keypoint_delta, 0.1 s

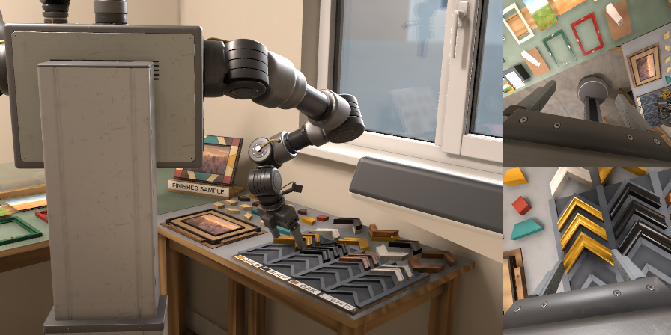R 112 590 1582, 34 89 30, 66 0 -75, 87. L -549 121 1697, 0 100 0, 100 0 8, 110. Base. Camera 619, 0 23 97, 100 -2 0

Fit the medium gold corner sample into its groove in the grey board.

R500505500507500493493501508 L500500500 B500500500
